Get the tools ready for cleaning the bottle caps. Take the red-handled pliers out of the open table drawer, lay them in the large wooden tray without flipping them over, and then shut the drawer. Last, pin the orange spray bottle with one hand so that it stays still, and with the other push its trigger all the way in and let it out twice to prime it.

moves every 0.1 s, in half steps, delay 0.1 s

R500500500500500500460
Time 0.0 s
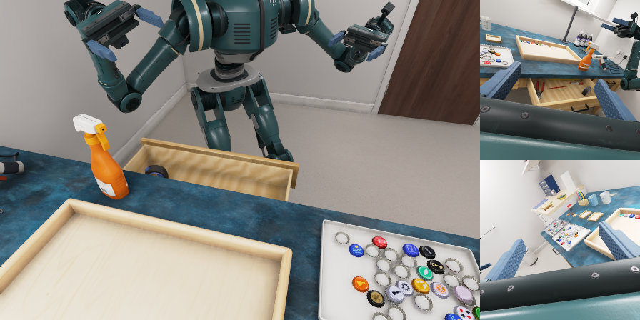C540 R452540387574507433435532431110e407605454 L577564442431507428427489568110e618607541

R508508500502502500500
R519522498507508504500
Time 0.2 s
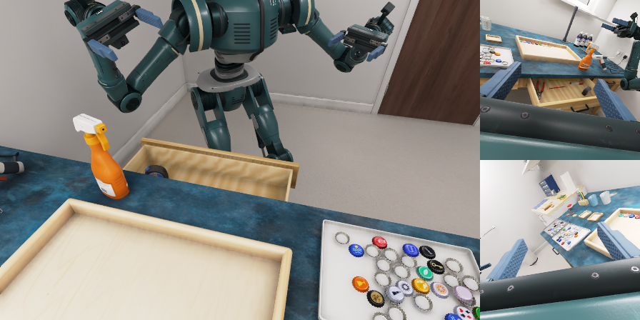C540 R452540387574507433435532431101e407605454 L577564442431507428427489568110e618607541

R534542495513514507500
R550560495518520510500
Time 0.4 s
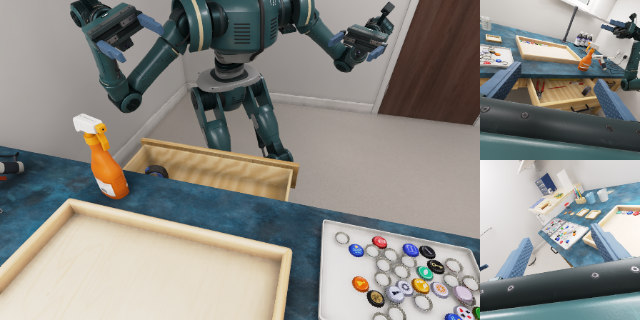C540 R455543386571510431432533435083e407605455 L577564442431507428427489568110e618607541

R561572493524524514500
R563576494526526514500
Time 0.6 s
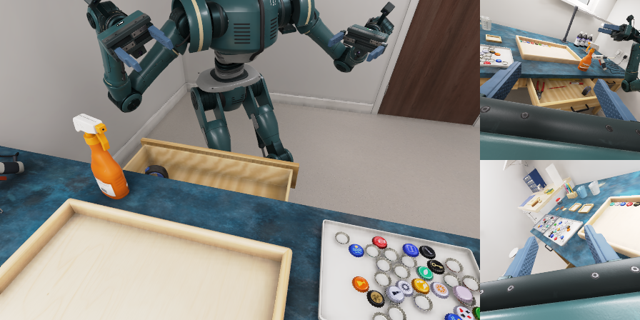C540 R461550386565518426426534443070e406606457 L577564442431507428427489568110e618607541

R563576494524526514500
R565576494524526514500
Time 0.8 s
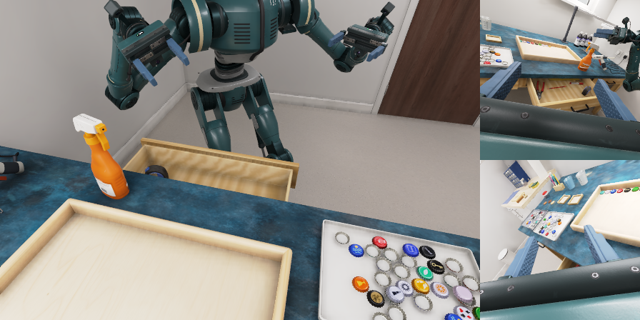C540 R467558385557528423419535453070e404604457 L577564442431507428427489568110e618607541

R563574496524524514500
R558568497522522513500
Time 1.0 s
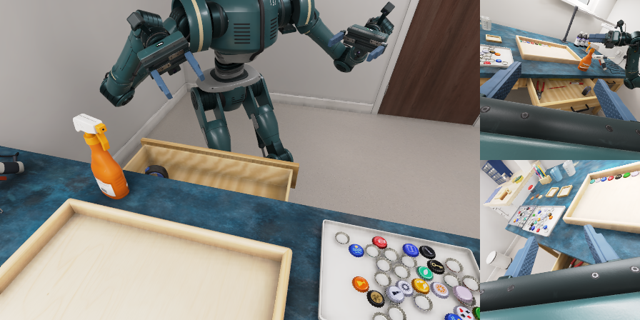C540 R475566385548538421413534464070e402600455 L577564442431507428427489568110e618607541

R552560498520520511500e480398446
R541550499517518508500e487394450
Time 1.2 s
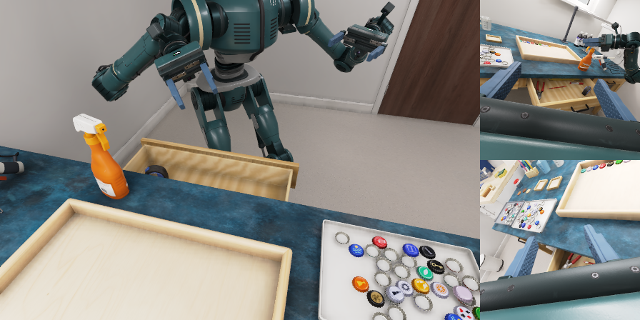C540 R481573385540546421409532473070e400592450 L577564442431507428427489568110e618607541

R529540498513516505500e506432456
R525536498513512505500e533498456
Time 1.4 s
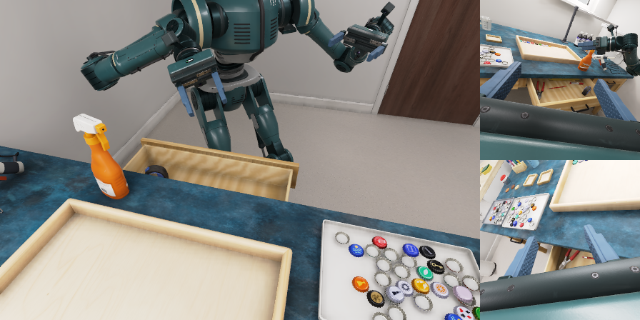C540 R484578385533551421407530481070e398581445 L577564442431507428427489568110e618607541

R529540498515512507500e559540450
R543556500518516510500
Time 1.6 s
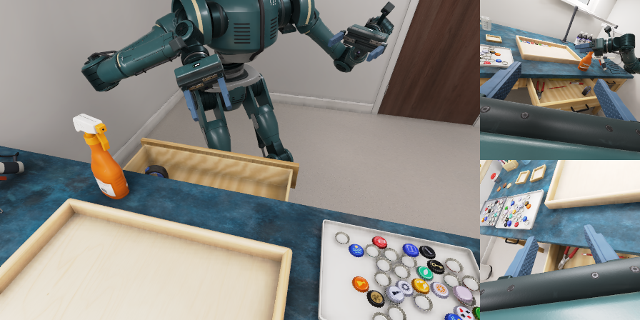C540 R487582385528556422405529486070e401579440 L577564442431507428427489568110e618607541

R557568501522522511500e614560434
R567576501526526512500e614534434
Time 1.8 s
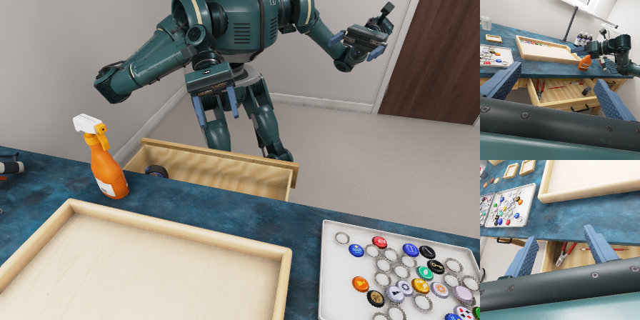C540 R492588385521562424404526494070e410586435 L577564442431507428427489568110e618607541

R567576501526526514500e604506440
R565576503526526514500e596490448
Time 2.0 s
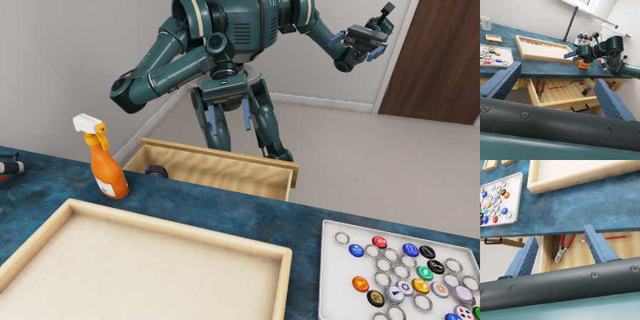C540 R499596385511569429403521506070e422590428 L577564442431507428427489568110e618607541

R563576502524524514500e592484457
R563580502524524514500e588482465
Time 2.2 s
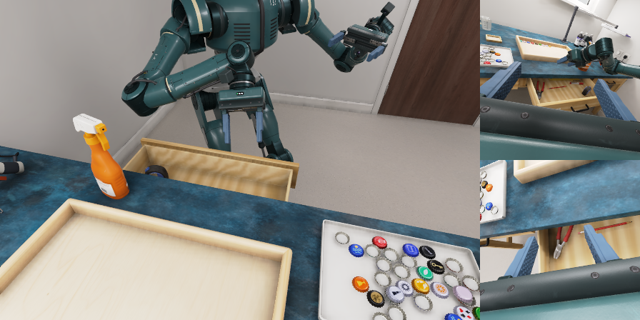C540 R506604385500576435403515517070e433589422 L577564442431507428427489568110e618607541

R558586499524522514500e582480472
R545592490520518511500e562482481
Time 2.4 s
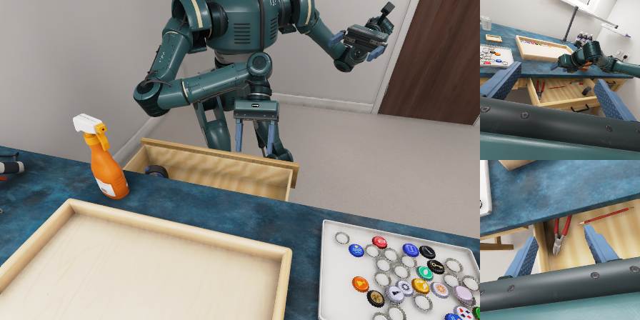C540 R512612385490580441404508527070e442587419 L577564442431507428427489568110e618607541

R531598482515514507500e544484487
R511592478508508502500e520490494
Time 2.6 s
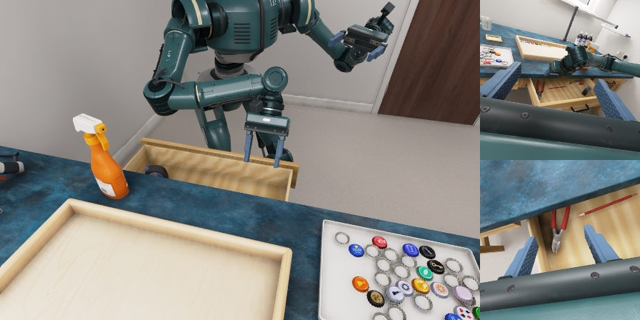C540 R517625383482584449406501534070e452585416 L577564442431507428427489568110e618607541

R499578477504504499500e504504501
R494558482
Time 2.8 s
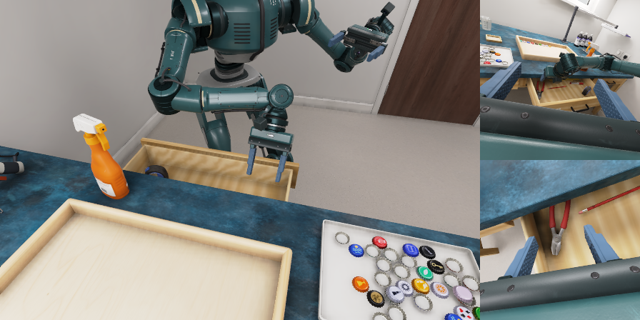C540 R517631381481584450407500536070e453584416 L577564442431507428427489568110e618607541

R494538488
R497518493
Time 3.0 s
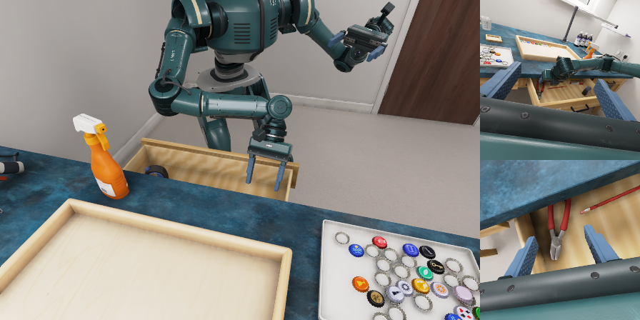C540 R517637380481585451407500536070e453585416 L577564442431507428427489568110e618607541

R498506498
hold
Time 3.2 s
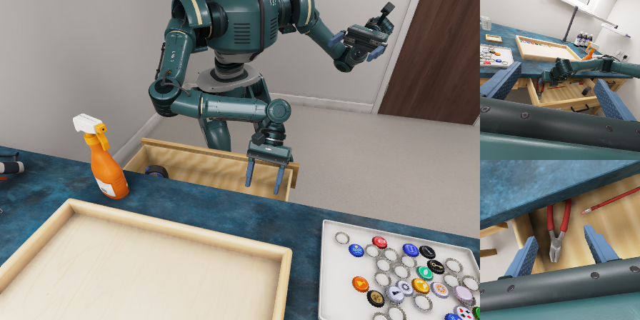C540 R516638379481585451407500536070e452586417 L577564442431507428427489568110e618607541

hold
R497514493
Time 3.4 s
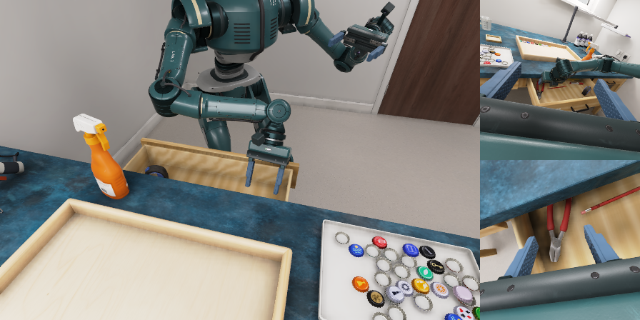C540 R516638379481585451407500536070e452586417 L577564442431507428427489568110e618607541

R497530485
R495550476
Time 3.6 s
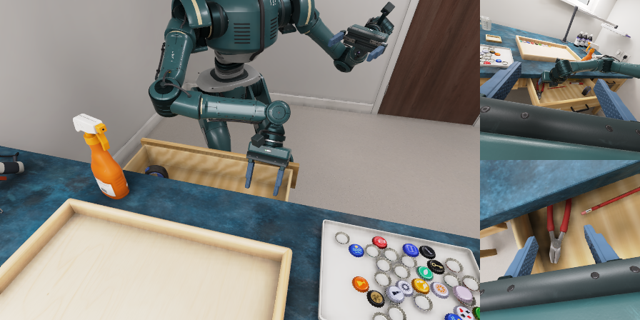C540 R516640378481585451407500536070e452587417 L577564442431507428427489568110e618607541

R495562470
R493564470
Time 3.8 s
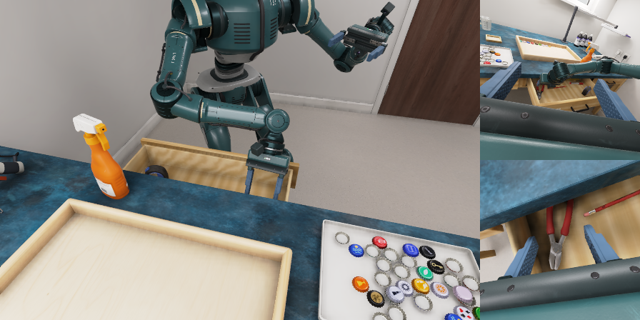C540 R516646376481585451407500536070e453588417 L577564442431507428427489568110e618607541

R492556473500500500500
R493540478
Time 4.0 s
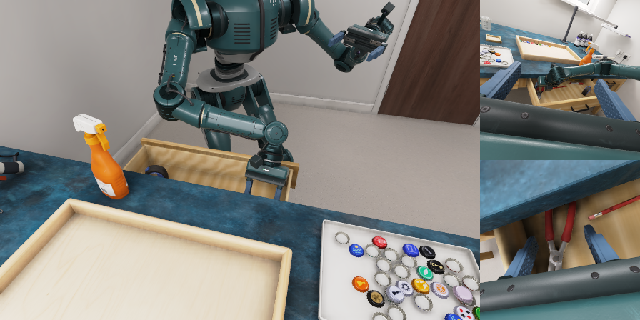C540 R515654372481585451407500536070e454591419 L577564442431507428427489568110e618607541

R494532482
R495526487
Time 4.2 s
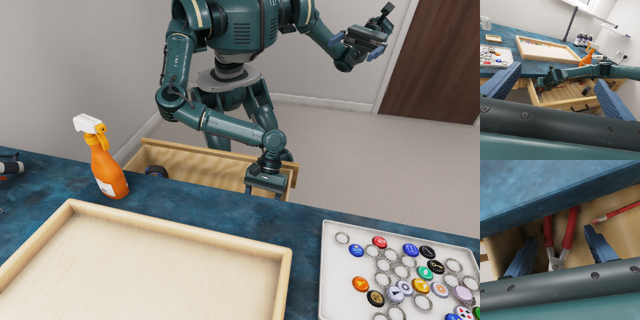C540 R514656370481585451407500536070e455592419 L577564442431507428427489568110e618607541

R496520491
R497510493
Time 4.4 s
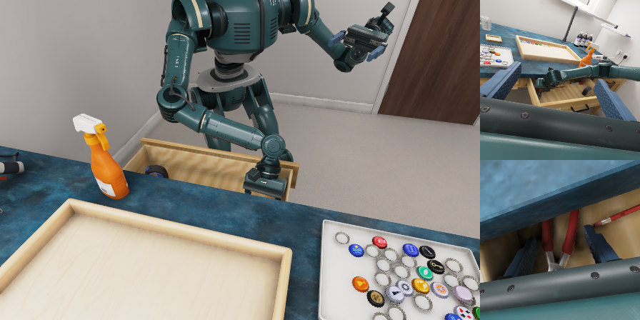C540 R514659369481585451407500536070e455593419 L577564442431507428427489568110e618607541

hold
hold
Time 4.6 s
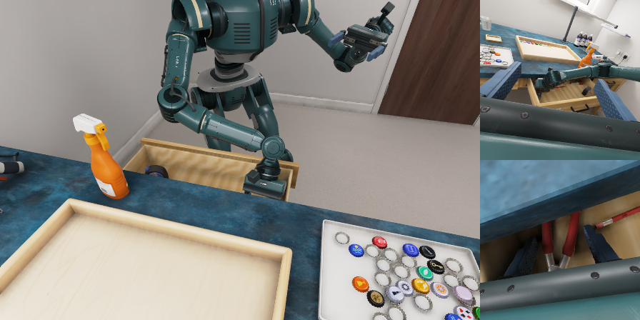C540 R514660368481585451407500536070e455593419 L577564442431507428427489568110e618607541

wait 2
R498502500500500500460
R498500500500500500460
R498500500500500500460
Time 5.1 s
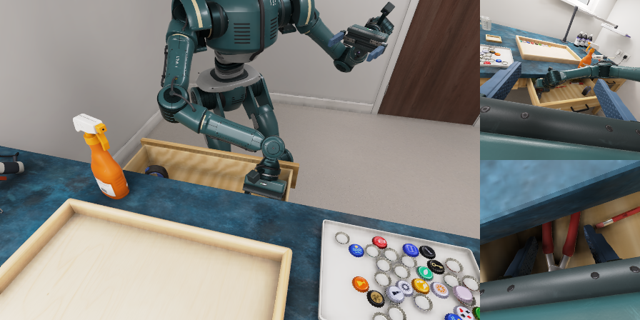C540 R514660368481585451407500536065e455593419 L577564442431507428427489568110e618607541

R500500500500500500460
R500500498500500500490
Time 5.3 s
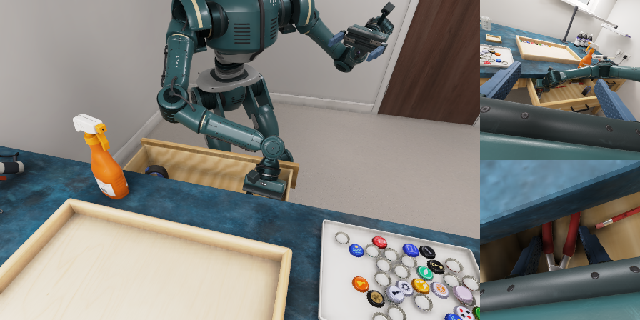C540 R514660368481585451407500536052e455593419 L577564442431507428427489568110e618607541

R500502498500500500460
R500502498500500500490
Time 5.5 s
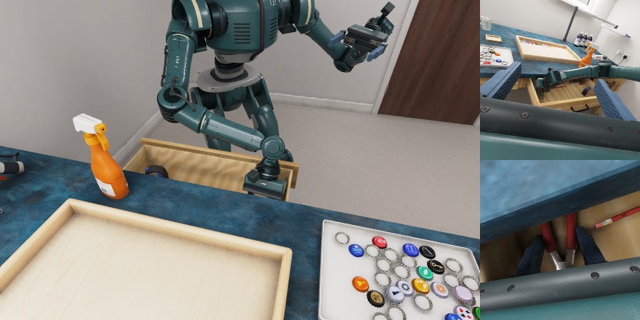C540 R514660368481585451407500536049e455593419 L577564442431507428427489568110e618607541

R500502498500500500490
R500502498500500500490
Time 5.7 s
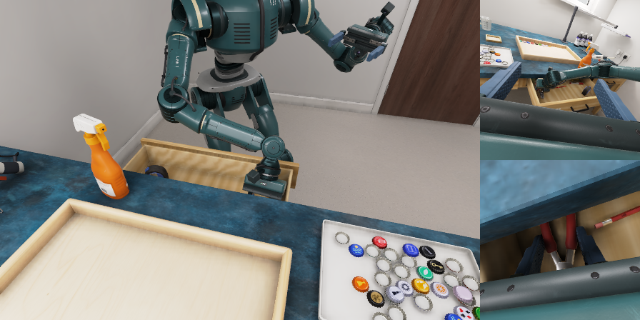C540 R514660368481585451407500536049e456593419 L577564442431507428427489568110e618607541

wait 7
R498484508500500498500
R498464518505500497500
R500444535512498494500
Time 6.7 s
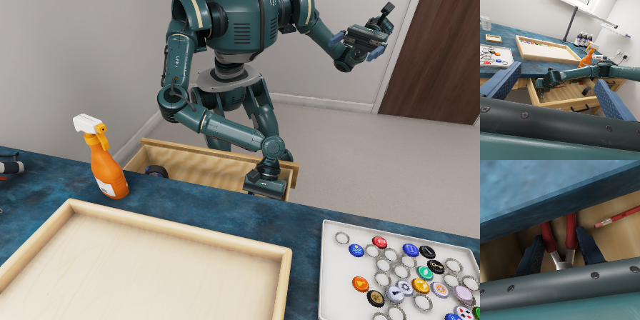C540 R513659369481585451407500536049e455593419 L577564442431507428427489568110e618607541

R502438552520496492500
R501442560527494492500
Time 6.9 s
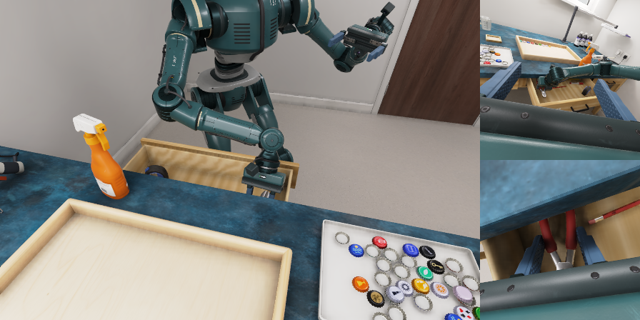C540 R513653372483587454407500536049e452591419 L577564442431507428427489568110e618607541

R502446564529490490500
R501454566522484493500
